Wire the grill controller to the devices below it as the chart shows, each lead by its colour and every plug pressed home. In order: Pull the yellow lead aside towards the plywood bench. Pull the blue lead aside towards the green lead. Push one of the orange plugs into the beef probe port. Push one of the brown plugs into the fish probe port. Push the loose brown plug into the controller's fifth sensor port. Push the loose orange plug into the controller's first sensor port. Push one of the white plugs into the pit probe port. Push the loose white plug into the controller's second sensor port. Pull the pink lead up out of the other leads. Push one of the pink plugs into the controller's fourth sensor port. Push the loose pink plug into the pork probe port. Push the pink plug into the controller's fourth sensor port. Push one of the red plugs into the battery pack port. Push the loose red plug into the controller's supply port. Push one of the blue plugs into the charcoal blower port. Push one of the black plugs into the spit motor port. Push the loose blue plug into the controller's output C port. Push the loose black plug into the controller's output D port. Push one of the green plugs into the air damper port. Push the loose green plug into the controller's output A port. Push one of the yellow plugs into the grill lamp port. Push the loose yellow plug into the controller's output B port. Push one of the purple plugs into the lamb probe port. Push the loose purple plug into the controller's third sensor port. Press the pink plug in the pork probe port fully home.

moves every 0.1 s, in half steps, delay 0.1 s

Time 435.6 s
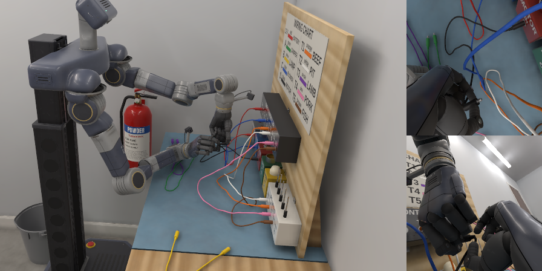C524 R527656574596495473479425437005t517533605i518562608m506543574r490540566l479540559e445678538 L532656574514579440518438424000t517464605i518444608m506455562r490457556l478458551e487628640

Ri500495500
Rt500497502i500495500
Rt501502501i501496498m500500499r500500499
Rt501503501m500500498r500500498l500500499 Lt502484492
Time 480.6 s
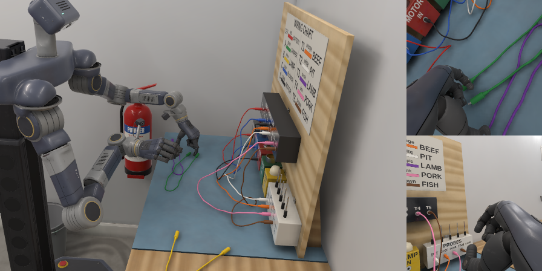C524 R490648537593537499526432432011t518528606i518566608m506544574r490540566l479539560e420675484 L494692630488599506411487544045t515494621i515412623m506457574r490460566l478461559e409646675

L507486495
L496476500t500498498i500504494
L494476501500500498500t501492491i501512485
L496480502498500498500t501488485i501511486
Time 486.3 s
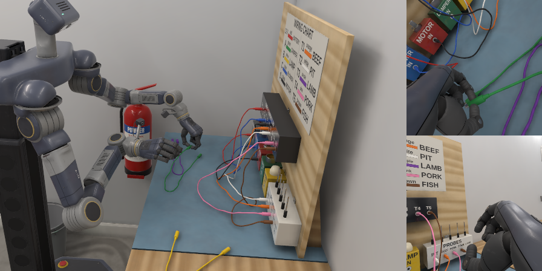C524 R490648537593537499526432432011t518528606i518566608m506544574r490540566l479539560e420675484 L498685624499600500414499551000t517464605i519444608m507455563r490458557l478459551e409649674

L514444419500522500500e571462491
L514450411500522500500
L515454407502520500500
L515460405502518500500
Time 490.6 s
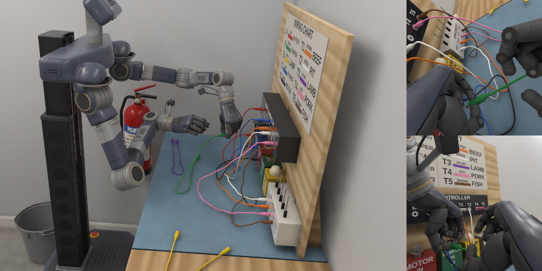C524 R514648596593537499526432432011t518528606i518566608m506544574r490540566l479539560e444675542 L533657598498600503464497593000t518464605i519444607m507455563r490457556l478458551e487623684

hold
hold
hold
hold
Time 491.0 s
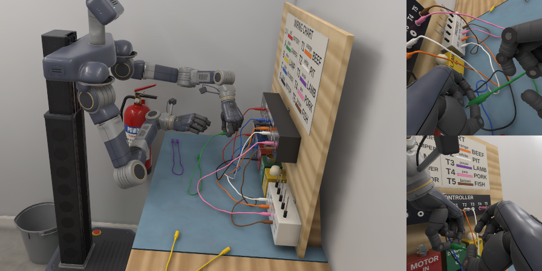C524 R515648597593536499526432431011t518528606i518566608m506544574r490540566l479539560e445675545 L533656599499600504465496593000t518464605i519444607m507455563r490457556l478458551e488623687

hold
hold
hold
hold
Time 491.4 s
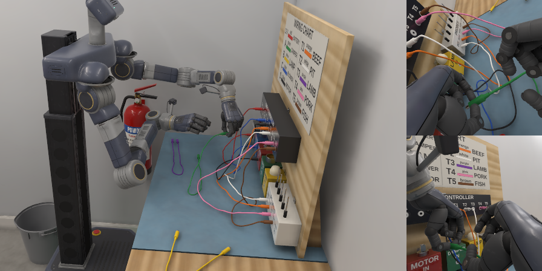C524 R515648598593537499526432432011t518528606i518566608m506544574r490540566l479539560e445675545 L534657600498600503464496593000t518464605i519444607m507455563r490457556l478458551e488623687

R508504499502500498500
R520512498504498498500
R528516499506498497500
R534518497509498495500
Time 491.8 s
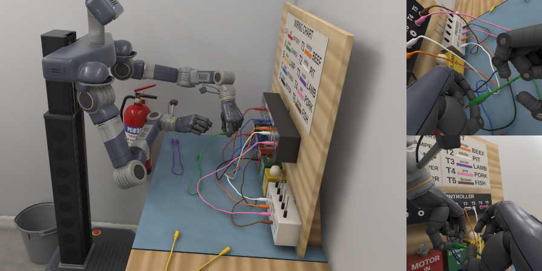C524 R518650597593536501526433430011t518528606i518566608m506544574r490540566l479539560e444675544 L534657600499600503465496593000t518464605i519444607m507455563r490457556l478458551e488623687

R536518497509498495500e508494497
R534518497e512492497
R526514498
R516510497
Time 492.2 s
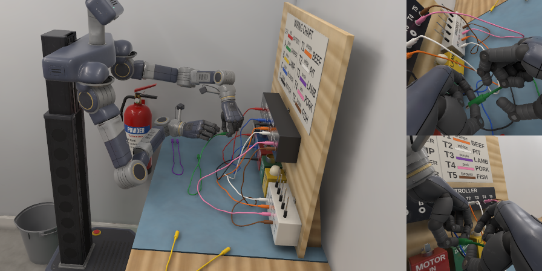C524 R526654597594533503525435428011t518528606i518566608m506544574r490540566l479539560e445675544 L534657599499600503464496593000t518464605i519444607m507455563r490457556l478458551e488623687

R506506499
R500500498
hold
Rt500504500i500496500
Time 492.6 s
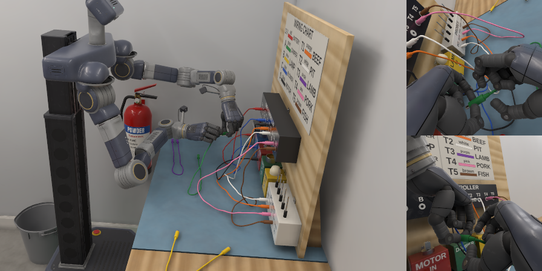C524 R528655596594533503525435428011t518528606i518566608m506544574r490540566l479539560e446674544 L534657600499600503464496593000t518464605i519444607m507455563r490457556l478458551e488623687

Rt500505500
Ri501495500
Ri501495500
Rt500501500i501495500
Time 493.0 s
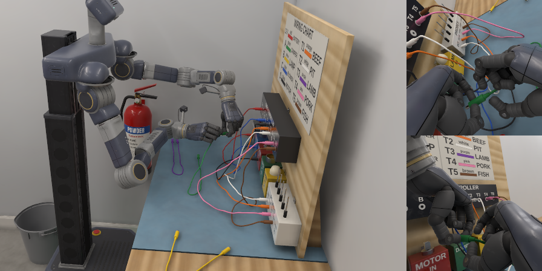C524 R528655596594533503525435428004t518533607i518561608m506544574r490540566l479539560e446674544 L534657600499600503464496593000t518464605i519444607m507455563r490457556l478458551e488623687

Rt500502500i500495500
Rt500502500i500495500
Rt500503500i500495500
Rt500503500i501495500
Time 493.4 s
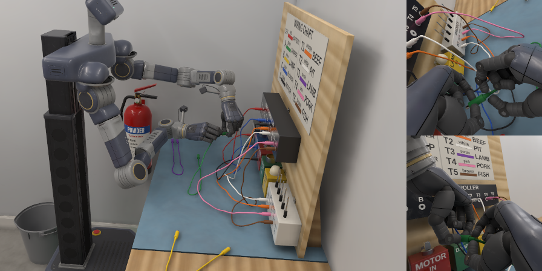C524 R528655596594533503525435428000t518535607i519556608m506544574r490540566l479539560e446674544 L534657600499600503464496593000t518464605i519444607m507455563r490457556l478458551e488623687

Rt500503500i500499500
Rt500506496i501493496m500500499r500500499l500500499
Rt502513492i503486491m500500497r500500497l500500497 Li504515488
Rt502518488i504482487 Lt501490496i503512492
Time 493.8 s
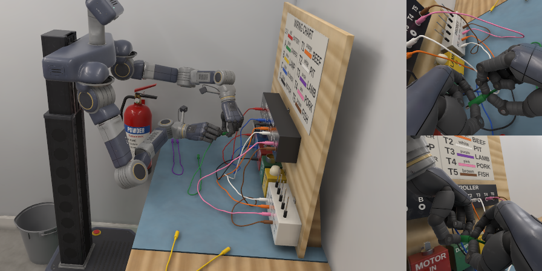C524 R528655596594533503525435428000t517537607i519554609m506544574r490540566l479539560e446674544 L534657600499600503464496593000t518464606i519444607m507455563r490457556l478458551e488623687

Ri504482487m500500497r500500497l501500497 Lt500497499i501504498
Rt502515491i503485490m500500497r500500497l501501497 Lt500501500i500499500
Rt501510494i502489493m500500497r500500497 Lt500502500i500498500
Rt501509495i502490494m500500497r500500497l500500498 Lt500503500i499497499
